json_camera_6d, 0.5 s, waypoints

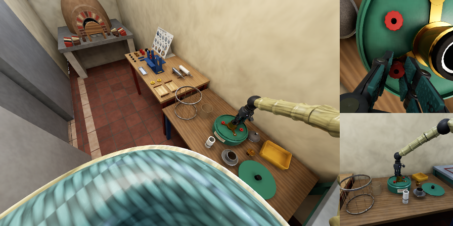R 576 65 951, 0 61 79, -97 -19 15, 22. Base. Camera 1619, 0 -61 -80
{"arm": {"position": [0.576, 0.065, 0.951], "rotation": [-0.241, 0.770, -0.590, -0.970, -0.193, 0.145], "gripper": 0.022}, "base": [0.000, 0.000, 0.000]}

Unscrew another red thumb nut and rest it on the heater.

{"arm": {"position": [0.572, 0.051, 0.943], "rotation": [-0.457, 0.706, -0.541, -0.890, -0.365, 0.275], "gripper": 0.015}, "base": [0.000, 0.000, 0.000]}
